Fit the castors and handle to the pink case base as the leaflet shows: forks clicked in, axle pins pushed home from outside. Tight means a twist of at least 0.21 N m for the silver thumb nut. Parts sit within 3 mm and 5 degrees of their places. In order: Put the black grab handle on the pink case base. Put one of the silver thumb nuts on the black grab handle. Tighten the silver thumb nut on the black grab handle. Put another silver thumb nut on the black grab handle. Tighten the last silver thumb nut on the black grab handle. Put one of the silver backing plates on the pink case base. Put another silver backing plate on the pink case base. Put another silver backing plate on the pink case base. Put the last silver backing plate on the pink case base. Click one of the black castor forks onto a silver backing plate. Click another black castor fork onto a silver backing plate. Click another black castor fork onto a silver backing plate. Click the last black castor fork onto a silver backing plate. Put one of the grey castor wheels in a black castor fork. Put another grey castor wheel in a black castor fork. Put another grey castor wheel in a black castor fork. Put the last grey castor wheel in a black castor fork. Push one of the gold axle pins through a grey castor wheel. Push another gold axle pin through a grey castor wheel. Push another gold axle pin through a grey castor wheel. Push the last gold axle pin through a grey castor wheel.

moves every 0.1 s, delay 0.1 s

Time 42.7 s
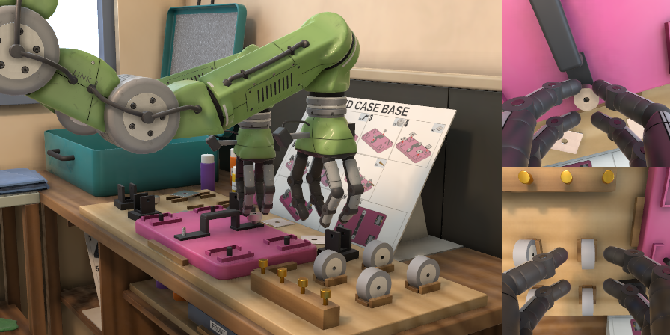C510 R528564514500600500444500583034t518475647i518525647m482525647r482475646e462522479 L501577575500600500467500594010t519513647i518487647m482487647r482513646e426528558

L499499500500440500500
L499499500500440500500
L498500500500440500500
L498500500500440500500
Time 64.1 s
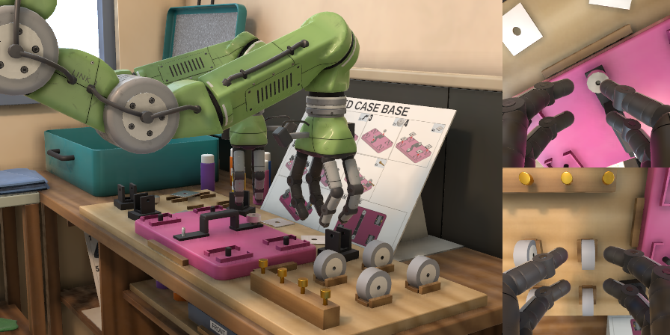C510 R527564514500600500444500583034t518475647i518525647m482525647r482475646e462522479 L497571579500600500515500401024t519520646i518480647m482480647r482529648e423521559

R497500504500499500500 L479496523500449501500r500495499e491510507
R494500512500497500500 L479496522500449501500
R489502526500493500500 L479496522500449501500
R484504541500489500500 L479496523500449501500
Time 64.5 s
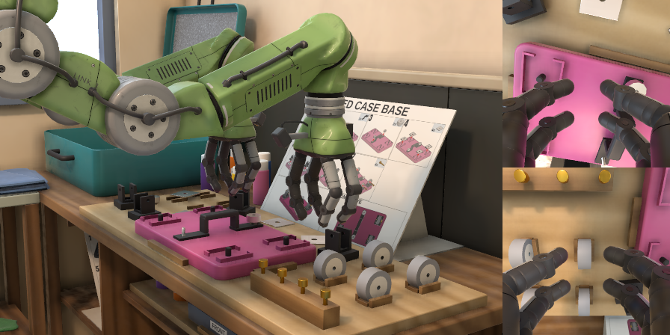C510 R527564515500600500443499582034t518475647i518525647m482525647r482475646e462523480 L490569587500600500571499429024t519520646i518480647m482480647r482521647e418525562

R480506552500486500500 L478498523500449501500
R478506557500485499500 L479497523500449500500
R477506559501485499500 L480496522500449500500
R477507558501485500500e502495528 L479496521500449501500
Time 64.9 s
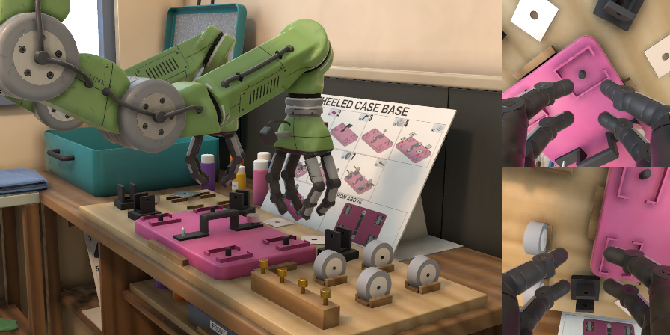C510 R519567536500600499428500570034t518475647i518525647m482525647r482475646e462523488 L480568597501600500600499505024t519520646i518480647m482480647r482521647e414527564

R477506558501485500500 L479496521500449501500e494497506
R477506558501485500500 L479496522500449501500e493494505
R478506557501485500500e502496520 L479496522500448501500e492492505
R480506553502486500500 L479497522500448501500e494495505
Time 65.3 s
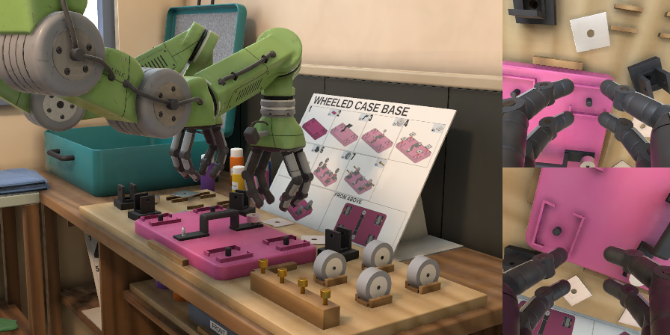C510 R510570560500600499415501553034t518475647i518525647m482525647r482475646e463520500 L472566607501600500571500570024t519520646i518480647m482480647r482521647e410527566

R484504542501488500500 L480496522501449501500e495496506
R489502527501492500500 L480496522501449501500e495496506
R494501513 L480495520500450500500e494494506
L480496519500452500500e496497507
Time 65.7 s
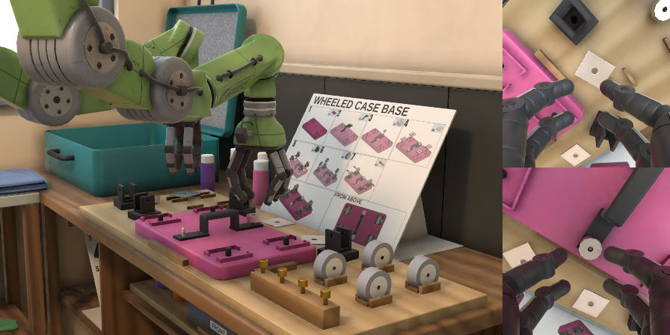C510 R503572578500600499408500538034t518475647i518525647m482525647r482475646e464517512 L463565616500600500505500600024t519520646i518480647m482480647r482521647e407525568

R499499499 L484496516500460500500e497498506
L489497511501472500500
L494498505501484501500
L498499501
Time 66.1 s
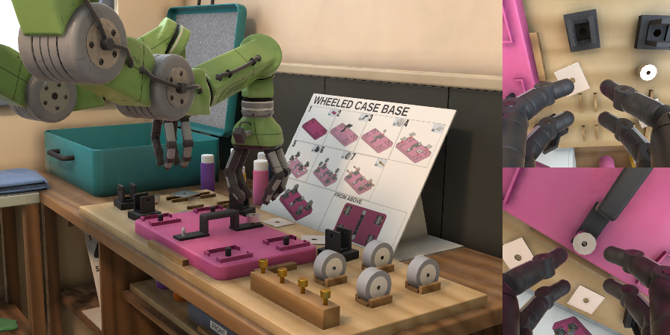C510 R502572579500600500407500538034t518475647i518525647m482525647r482475646e463516512 L456564623501600500450501587024t519520646i518480647m482480647r482521647e404524570

L500499499500499500500
hold
hold
R498505499500491500500
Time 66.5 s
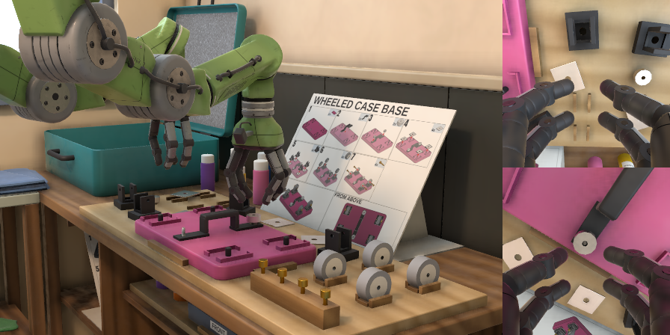C510 R502572579500600500407500538034t518475647i518525647m482525647r482475646e463516512 L456564624500600500445500584024t519520646i518480647m482480647r482521647e404525571

R497511498500483500500
R497517498500482500500
R498518498501485500500
R498515499501491500500
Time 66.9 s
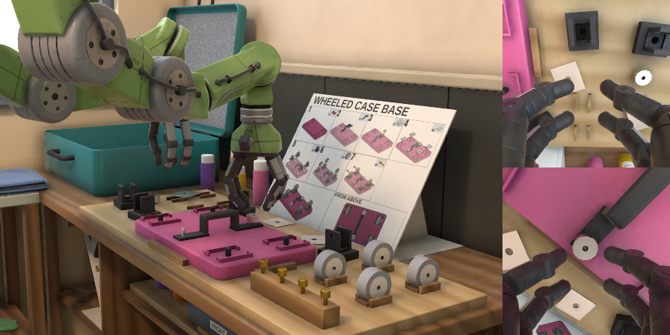C510 R502576579500600500402500521034t518475647i518525647m482525647r482475646e463517512 L456564624500600500445500584024t519520646i518480647m482480647r482521647e404525571

R499509498
R500503499
hold
hold
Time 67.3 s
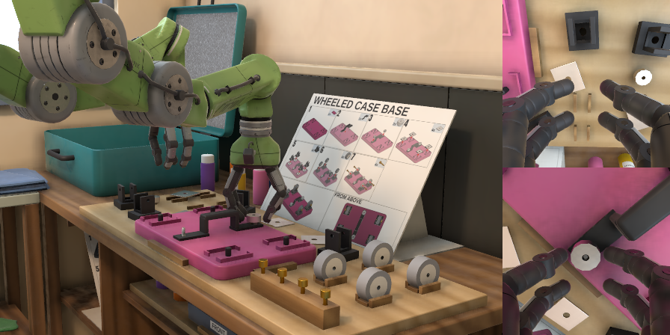C510 R501581579500600500401500513034t518475647i518525647m482525647r482475646e463519512 L456564624500600500445500584024t519520646i518480647m482480647r482521647e404525571

hold
Rt500505500i500494500m500494500r500505500
Rt500510500m500490500r500510500
Rt500505500m500495500
Rt500499500i500499500m500494500r500505500
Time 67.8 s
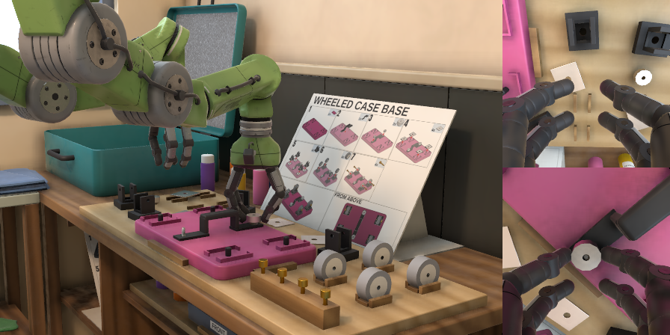C510 R501581579500600500401500513026t519480647i518521647m482519647r482481646e463519512 L456564624500600500445500584024t519520646i518480647m482480647r482521647e404525571

Rt500507497i500489496m500491497r500507497
Rt500521491i500471487m500473487r500524488
Rt500532484i500457475m500462475r500537476
Rt500535480i500454470m500466475r500534476
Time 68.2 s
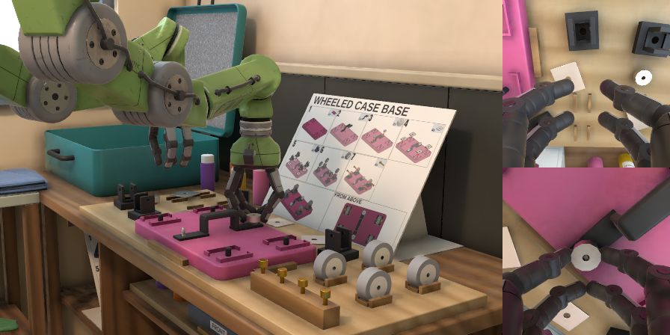C510 R501581579500600500401500513022t519481646i518519646m482505642r482494642e463519512 L456564624500600500445500584024t519520646i518480647m482480647r482521647e404525571

Rt500534481i500455471m500470479r500530479
Rt500532483i500457473m500472481r500528481
Rt500525487i500463479m500477486r500523486
Rt500526487i500461478m500475485r500525485
R500498500500506500500t499525487i500463479m500476485r500523486
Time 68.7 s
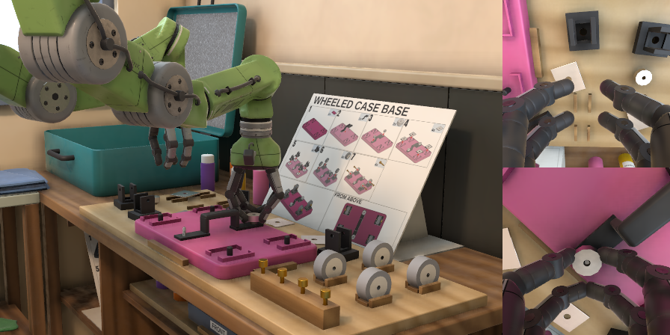C510 R501581578500600500401500513018t519484645i518518646m482504641r482495641e463519511 L456564623500600500445500584024t519520646i518480647m482480647r482521647e404525571

R502498499500517499500t499525488i500464480m500477486r500523487
R502498499500520499500t500524488i500465481m500478487r500522487
R501498500500512500500
Rt500523489i500466482m500480488r500521488
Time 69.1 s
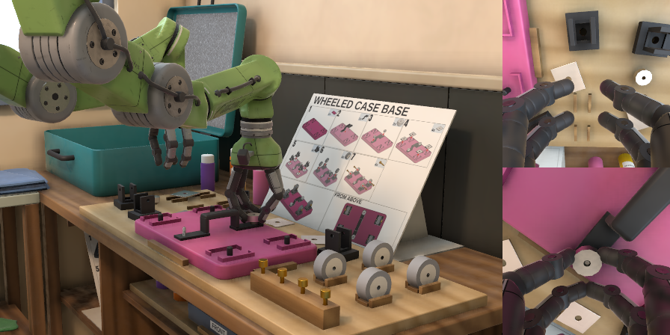C510 R502581578500600500405500530018t518484645i518518646m482504642r482495642e463519511 L456564623500600500445500584024t519520646i518480647m482480647r482521647e404525571

hold
Rt500522490i500467483r500520489
Rt500512496i500482493m500490495r500510495
Rt501500500i500499500m500499500r500501500
Rt500499500i500501500m500501500r500499500
Rt500499499i500501500m500501500r500499500
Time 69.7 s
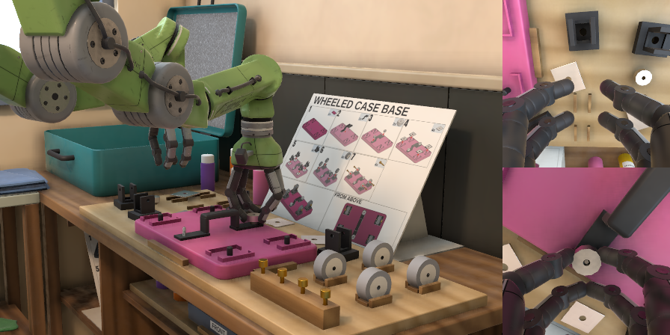C510 R502581578500600500406500533022t519482646i518519647m482506643r482493643e463519512 L456564623500600500445500584024t519520646i518480647m482480647r482521647e404525571

Rt500499499i500501499m500501499r500499499
Rt500498500i500502500m500502500r500498500
Rt500494500i500505500m500512502r500489502
Ri500506500m500514503r500487503
Rt500497500i500503500m500513503r500488503
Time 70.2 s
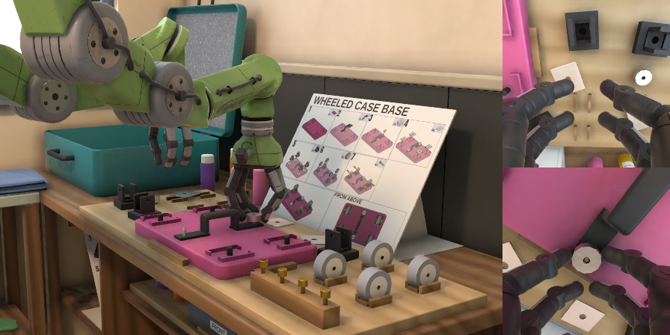C510 R502581579500600500406500533029t519479646i518523646m482510643r482489643e463519512 L456564624500600500445500584024t519520646i518480647m482480647r482521647e404525571

Rt500500501i500499500m500508502r500492502
Ri500498500
hold
R500498498m500502501
R500496498
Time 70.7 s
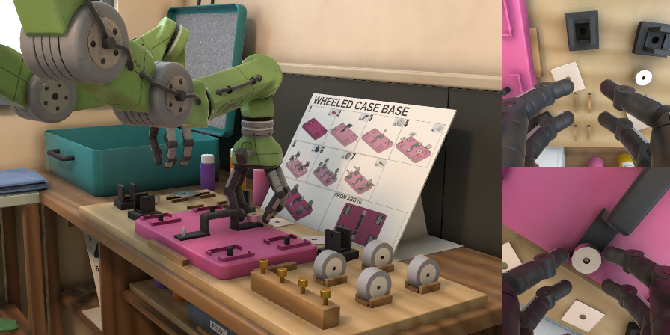C510 R502581579500600500406500533033t519476647i518524646m482523646r482477646e463519512 L456564624500600500445500584024t519520646i518480647m482480647r482521647e404525571

R500491499r500499501
R499485499
R500481499500502500500e501498501 Le500496500
R500481499500504500500
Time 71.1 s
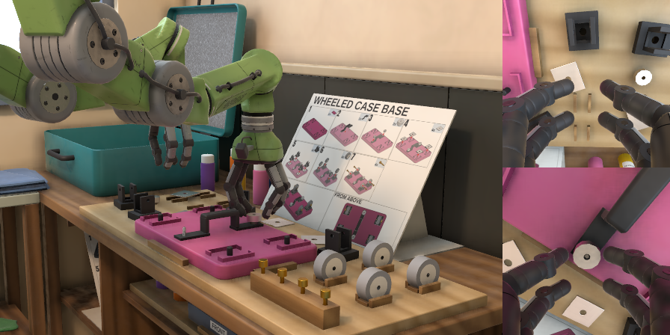C510 R502578579500600500406500533033t519476647i518524646m482525647r482476647e463518512 L456564624500600500445500584024t519520646i518480647m482480647r482521647e404525571

R501485499500504500500
R500492499
hold
hold
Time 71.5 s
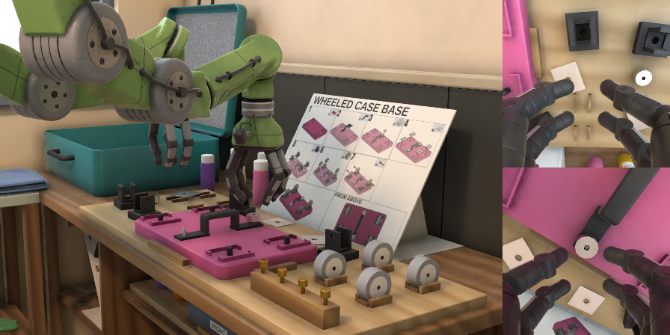C510 R502572579500600500407500537033t519476647i518524646m482525647r482475647e463518512 L456564623500600500445500584024t519520646i518480647m482480647r482521647e404524570

hold
R499505500500496500500
R498511501500492500500
R498517501500491500500
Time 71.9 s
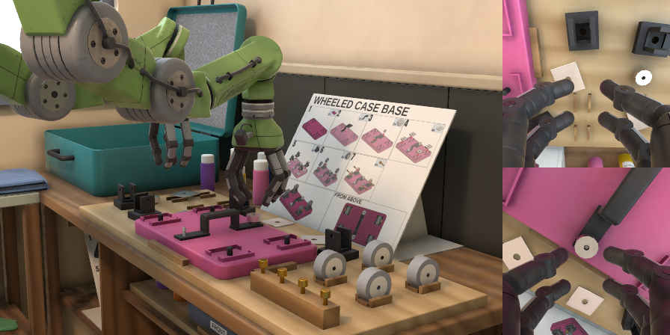C510 R502574579500600500406500534033t519476647i518524646m482525647r482475647e463518512 L456564623500600500445500584024t519520646i518480647m482480647r482521647e404524570

R498519501501492500500
R499515500
R499509499
hold
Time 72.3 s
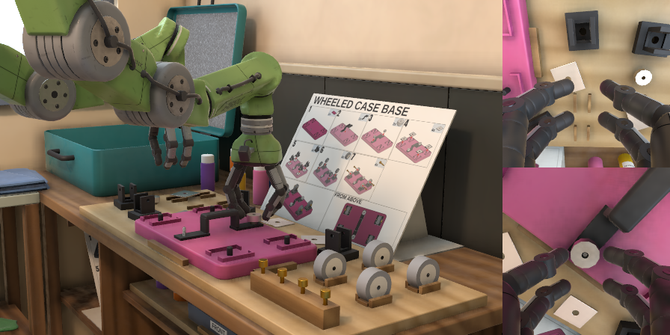C510 R502580580500600500403500525033t519476647i518524646m482525647r482475647e463519513 L456564624500600500445500584024t519520646i518480647m482480647r482521647e404524570

hold
hold
Rt500506500i500495500m500494500r500506500
Ri500490500
Rt500506500i500495500m500494500r500506500
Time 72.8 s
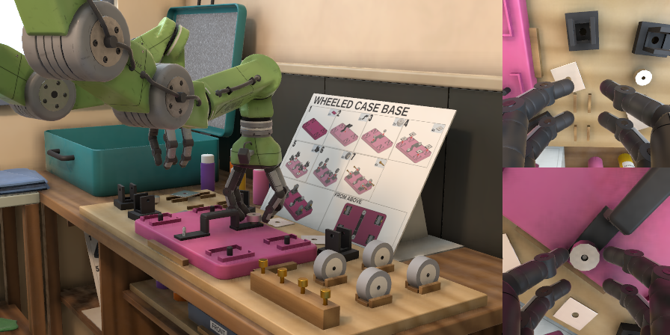C510 R502581580500600500403500525030t519477647i518523646m482524647r482476647e463520512 L456564624500600500445500584024t519520646i518480647m482480647r482521647e404524570

Rt500500499i500499500m500494500r500506500
Rt500509496i500489496m500490496r500510496
Rt500522490i500470486m500473486r500527486
Rt500533483i500457474m500462475r500538475
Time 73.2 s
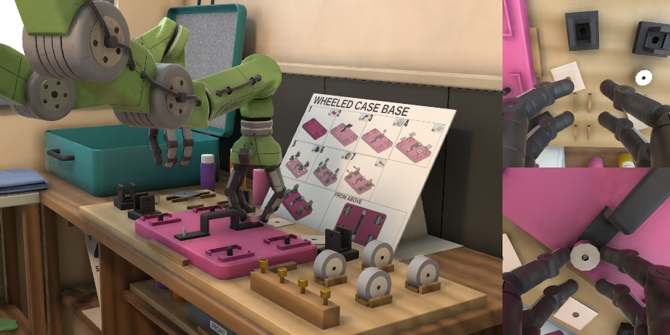C510 R502581580500600500403500525025t519479647i518520647m482515646r482485646e463520512 L456564623500600500445500584024t519520646i518480647m482480647r482521647e404524570

R500499499t500536480i500454469m500467476r500533476
Rm500470479r500530479
Rt500533482i500455471m500471480r500529480
Rt499531483i500456472m500472481r500528481
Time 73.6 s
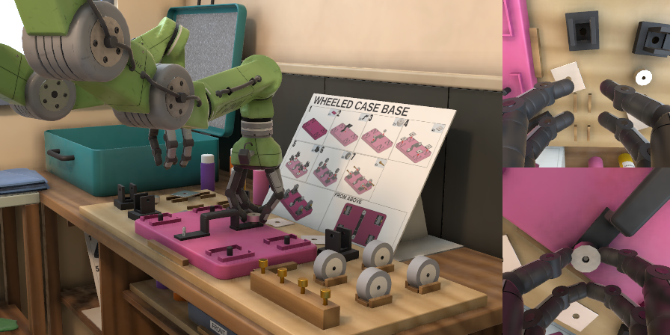C510 R502581579500600500403500525020t519482646i518518646m482505641r482495641e463520512 L456564623500600500445500584024t519520646i518480647m482480647r482521647e404524570

Rt499530484i500457474m500473483r500527483
R501498500500506499500i500458474m500474483r500526483
R502498499500517499500t500530485i500458475m500474484
R503498499500519500500t500529485i500459476m500475484r500525484
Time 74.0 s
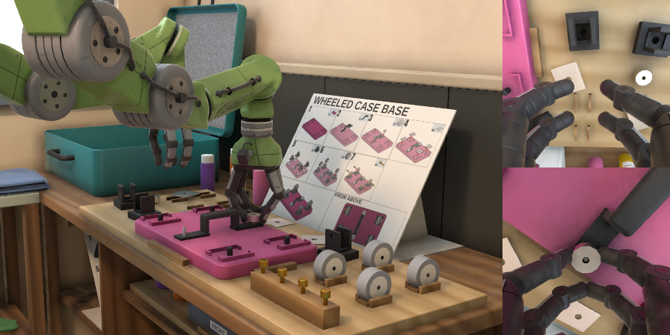C510 R502581579500600500405500531020t518482646i518518646m482505641r482495641e463520512 L456564623500600500445500584024t519520646i518480647m482480647r482521647e404524570

R502498500500512500500i500460476
Rt500528486i500460477m500476485r500524485
Rt500525488i500464480m500479488r500521488
Rt500527486i500461477m500477485r500524485
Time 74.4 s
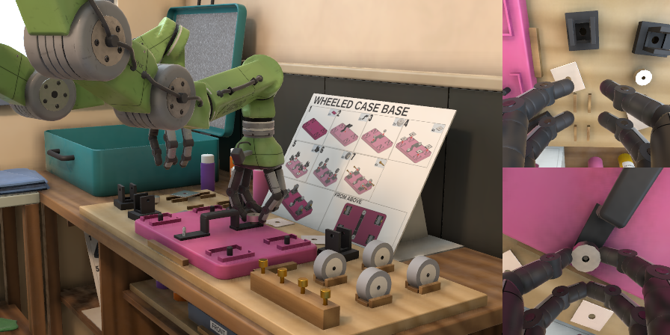C510 R503581579500600500410500544020t518482646i518518646m482505641r482495641e463520512 L456564624500600500445500584024t519520646i518480647m482480647r482521647e404524570

R501498499500503500500t500527487m500477486
R502499499500510500500r500523486
R502498499500512500500i500461478
hold
hold
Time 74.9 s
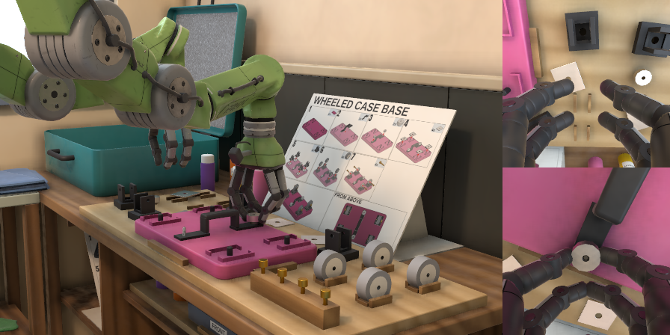C510 R503581579500600500415500552020t518482646i518518646m482505641r482495641e464520512 L456564624500600500445500584024t519520646i518480647m482480647r482521647e404524570

hold
R501498499501507499500t501526488i500463479m500478487r500522487 L499499499
R501498498501513499500
R501499498500510500500
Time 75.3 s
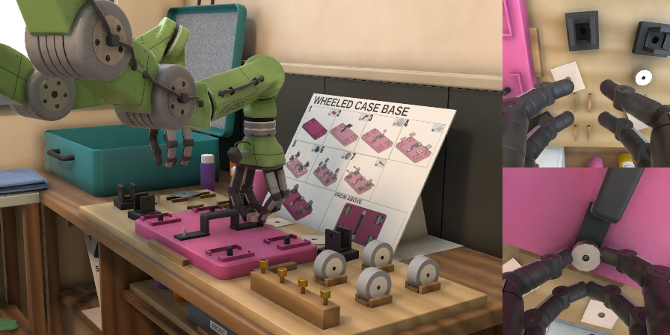C510 R503581579500600500417500555020t518482646i518518646m482505641r482495641e464520512 L456564624500600500445500584024t519520646i518480647m482480647r482521647e404524570

hold
Rt500525489i499464481m500480488r500521488
R500499499500501500500
Rt500524489i499465482m500481489r500520489
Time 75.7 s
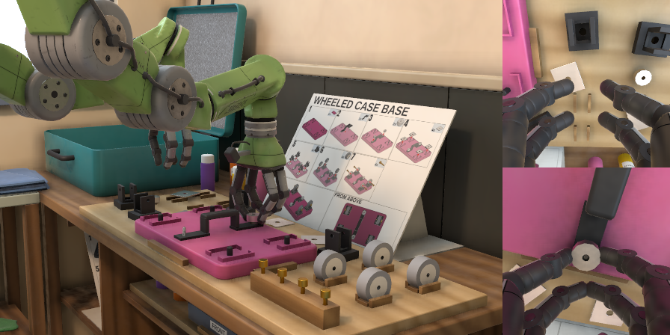C510 R504581579500600500423500564020t518482646i518518646m482505642r482495642e464520512 L456564624500600500445500584024t519520646i518480647m482480647r482521647e404524570

Rt501523489i499466482r500519489
R500499499500502500500i499468483m500483490r500517490
R501499498500511500500t501522490i499468484m500483491
R502499497500519500500i499468484m500484491r500517491
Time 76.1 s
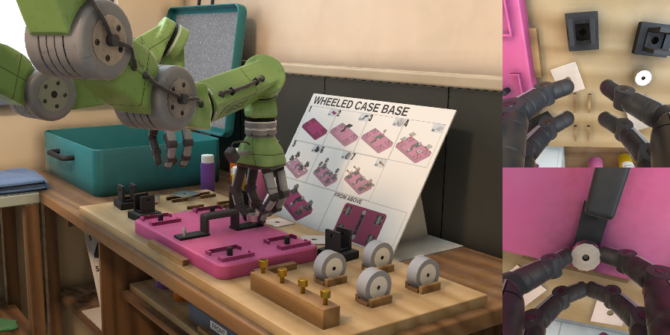C510 R504581579500600500424500565020t518482646i518518646m482505642r482495642e464520512 L456564624500600500445500584024t519520646i518480647m482480647r482521647e404524570

R501499497500516500500
Rt501521490i499469484
Ri499469484r500516491
Ri499469484
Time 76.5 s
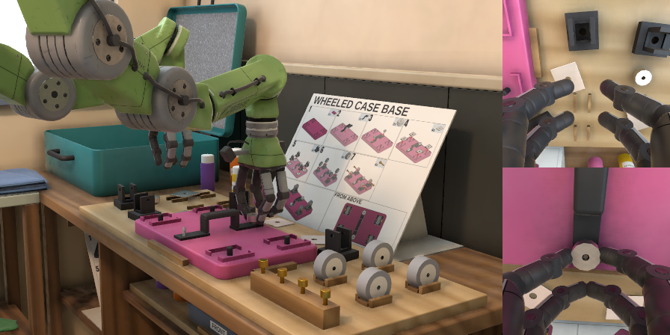C510 R504581578500600500437500578020t518482646i518518646m482505642r482495642e464521512 L456564624500600500445500584024t519520646i518480647m482480647r482521647e404524570

R499499499500502500500i499469484
R500499497500511500500i499469484r500517491
R501499496501519500500i499469484
R500499496501516500500t501522490i499468484m500483491r500517490
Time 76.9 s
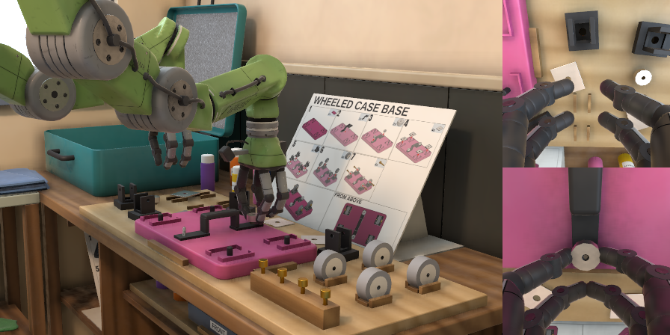C510 R505581578500600500445500583020t518482646i518518646m482505642r482495642e464521512 L456564624500600500445500584024t519520646i518480647m482480647r482521647e404524570

Ri499468483
Ri499468483
Ri499468483
R500499499500502500500i499468484
R500499498500509500500i498468484
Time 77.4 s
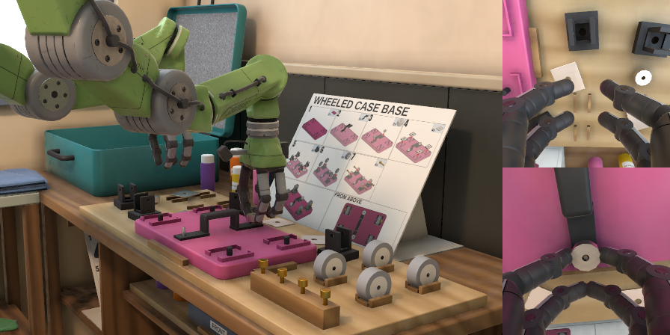C510 R505581577500600500453500588020t518482646i518518646m482505642r482495642e464522511 L456564624500600500445500584024t519520646i518480647m482480647r482521647e404524570

R500499497500516500500i498468484
R500499497500513500500i498469484r500517491
R500499498500506500500i498469484
Ri498469485
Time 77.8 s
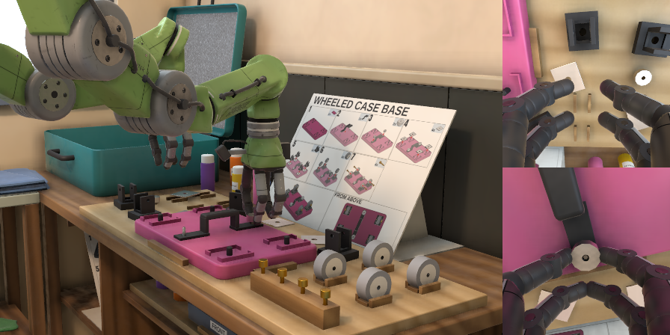C510 R505581577500600500466500594020t518482646i518518646m482505642r482495642e464522511 L456564624500600500445500584024t519520646i518480647m482480647r482521647e404524570

Ri498469485
Rt501516493i499476489m500487493r500513493 L499499499500501500500t500503501i500496500m500497500r500503500
R499499499t500506498i499491497m500496498r500505498 L499500501501507500500t500505501i500494500m500494500r500505500
Rt500499500i500501500m500501500r500499500 L498502504502515499500m500495500
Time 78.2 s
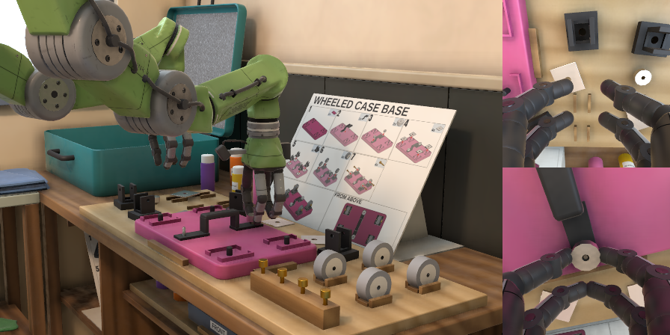C510 R505581577500600500467500594020t518482646i518518646m482505642r482495642e464522511 L456564624500600500446500584026t519521646i518479647m482479647r482521647e404524570

Rt500499500i500501500m500501500r500499500 L495504508504528499500
R499498498t500499500i500502500m500501500r500498500 L493506511506539499500
R500494498t500498500i500502500m500502500r500498500 L493507513508546499500
R501488496t500495500i500505500m500508501r500492501 L493507514508548500500
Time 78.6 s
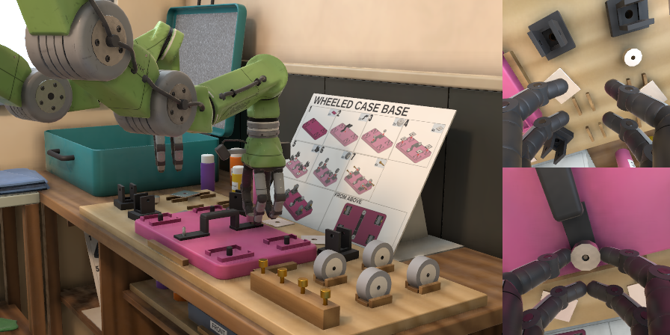C510 R505581577500600500468500595026t518479647i518521647m482508642r482492643e464522511 L454566628503600506488495599035t519525647i518474647m482475647r482526647e402524570

R507479487t501494500i500506500m500513503r500487503 L493507514509548501500
R513474476t501497500i500503500m500513503r500487503 L493507515510549502500
R523476462m500510503r500490503 L492508514511549503500
R530483451t500501500 L493508513511548504500
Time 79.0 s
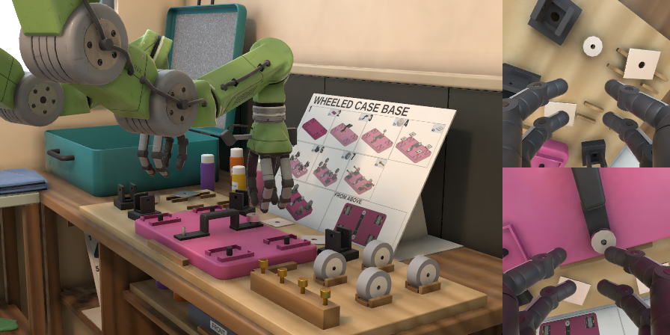C510 R509572571501600501468500595036t519474647i518525647m482520645r482480645e465522508 L451570635508599514555484582035t519525647i518474647m482475647r482526647e399526568

R534488444m500503501r500497501 L493507514512547506500
R535491442r500498500 L493507514512547507500
R536492441m500501500 L492508514513547508500
R536491441m500501500 L492508514513547509500
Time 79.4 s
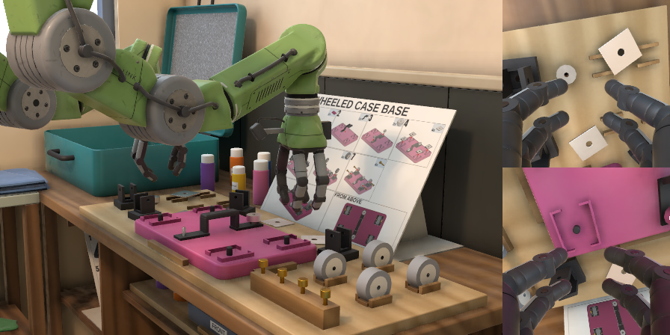C510 R523568548500600501468499595035t518475647i518525647m482524647r482476647e468523497 L449573641512597523595482526035t519525647i518474647m482475647r482526647e396527566

R534491443 L493507514513545509500
R531492447 L493506513512540509500
R523494459 L495505509510529507500
R515496475 L497503506507518504500
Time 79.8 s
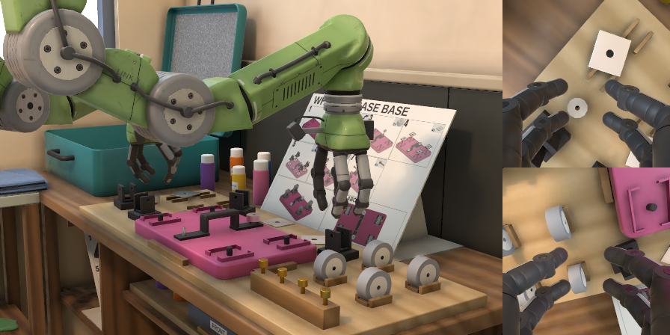C510 R537564527500600501468499595035t518475647i518525647m482525647r482475646e472522488 L446576647516594531594496465035t519525647i518474647m482475647r482526647e393528564

R507498488 L498501502503509502500
hold
hold
L499499500
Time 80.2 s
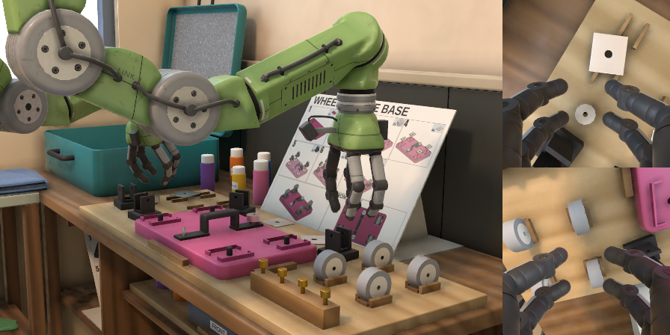C510 R540564522500600500468500595035t518475647i518525647m482525647r482475646e474521486 L445577648517593533589500454035t519525647i518474647m482475647r482526647e393529564

hold
hold
L500499499
L500499498
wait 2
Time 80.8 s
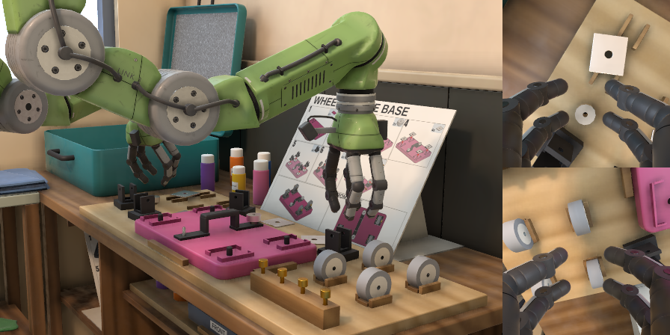C510 R540564522500600500468500595035t518475647i518525647m482525647r482475646e474521486 L446577648517593533589500454035t519525647i518474647m482475647r482526647e393529564

hold
L498506499
L497514498501499500500
L498522497
L499523497
